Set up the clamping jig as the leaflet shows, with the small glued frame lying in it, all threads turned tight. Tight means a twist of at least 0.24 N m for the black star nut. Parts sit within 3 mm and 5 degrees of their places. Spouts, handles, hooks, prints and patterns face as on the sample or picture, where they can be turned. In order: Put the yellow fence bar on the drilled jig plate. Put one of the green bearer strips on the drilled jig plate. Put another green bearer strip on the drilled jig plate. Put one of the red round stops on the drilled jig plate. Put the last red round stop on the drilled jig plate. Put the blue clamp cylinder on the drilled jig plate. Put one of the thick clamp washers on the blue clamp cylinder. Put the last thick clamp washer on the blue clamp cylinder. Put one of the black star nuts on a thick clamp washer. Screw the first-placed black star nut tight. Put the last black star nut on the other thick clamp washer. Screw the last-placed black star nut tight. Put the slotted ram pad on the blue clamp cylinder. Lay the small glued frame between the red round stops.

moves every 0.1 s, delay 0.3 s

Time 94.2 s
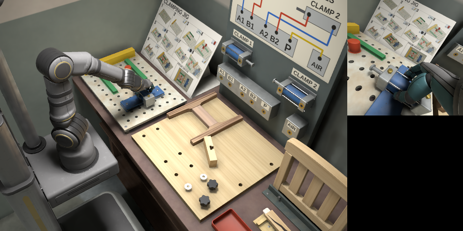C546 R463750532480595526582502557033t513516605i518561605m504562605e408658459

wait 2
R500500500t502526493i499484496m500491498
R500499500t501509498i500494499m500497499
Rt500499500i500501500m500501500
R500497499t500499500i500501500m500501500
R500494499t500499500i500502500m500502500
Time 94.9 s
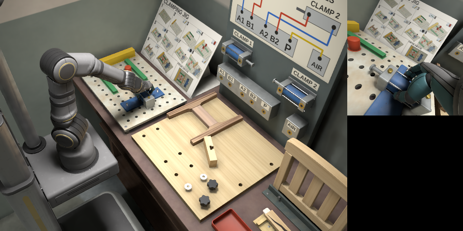C546 R463752532481595526582502557033t513516605i518561605m504562605e411658459

R501490499t500499500i500502500m500502500
R501485500t500494500i500505500m500506500
R501481500i500506500m500507500
R500479500t500496500m500505500
R502477498i499503500m499502500
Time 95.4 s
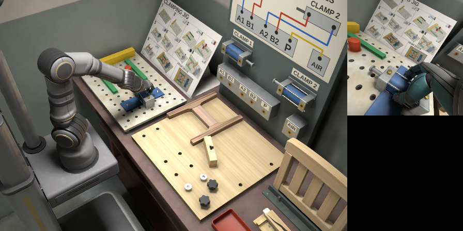C546 R463750532481595526582502557038t513513605i518564606m504564605e408658459

R507477488500500499500
R514478476499500499500
R522484461497500498500t500501500e484503503
R528490451496500498500e493501502
R532497445496500497500e502499500
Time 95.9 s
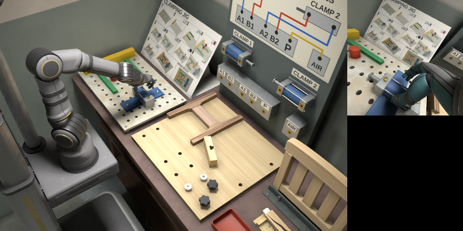C546 R464741531481595526582501557049t513508605i518570606m503570605e398659461

R533500442496500497500
R533503441496500497500
R533504441495500497500
R533504442495500497500
R533504442495500497500
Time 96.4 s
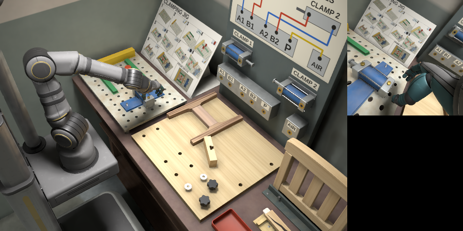C546 R475737511484596521582501557049t513509605i517570606m503570605e396659461

R533504442495500497500
R533504442495500497500
R533504442495500497500
R533504442495500496500
R533504442495500496500
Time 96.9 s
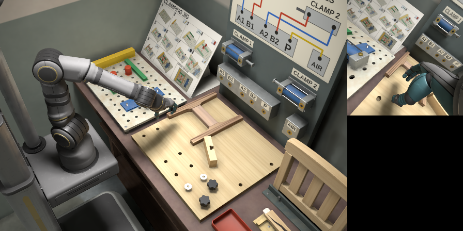C546 R490739486489598515582501557048t513509605i517570606m503570605e406658457

R533504442495500497500
R533504442496500497500
R533505442496500497500
R532506442495500496500
R532508443495500496500e528514472
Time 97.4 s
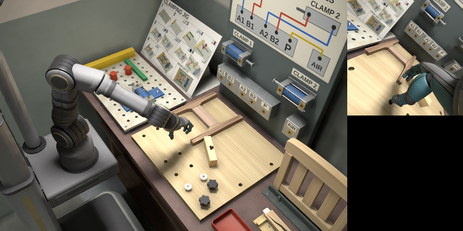C546 R502740463493599509582500557048t513509605i517570606m503570605e418659449

R530511447496500497500e527517471
R527515452496500497500
R519518467
R511518481
R505513492
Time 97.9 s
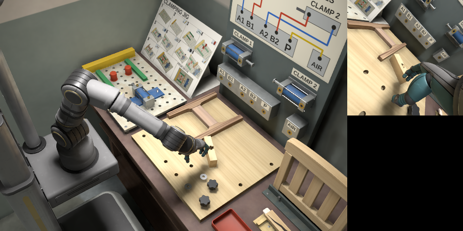C546 R518744436498600503582500557048t513509605i517570606m503570605e431664438

hold
R500503500
R500501501
hold
hold
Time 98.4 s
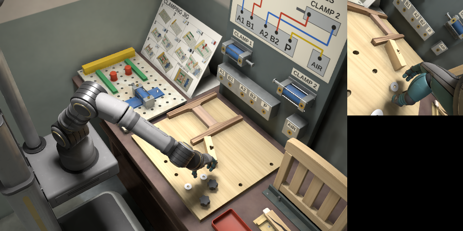C546 R523750427500600500582500558048t513509605i517570606m503570605e437668432

hold
hold
R500500501
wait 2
R503509503t500505500i500496500m500495500
R506517505
R506522505i500496500m500495500
R504521503t500504499i500497499m500498499
R501516502t500515498i500490499m500495499
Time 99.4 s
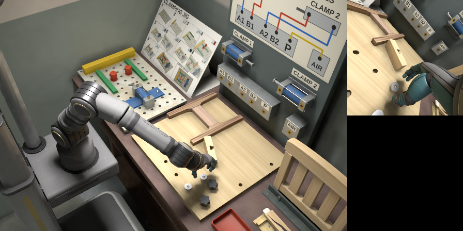C546 R523751428500600500582500557047t513509605i517569606m503569605e437669432

R500510501t500502500i500498500m500499500
R500505500t499498500i500501500
hold
hold
hold
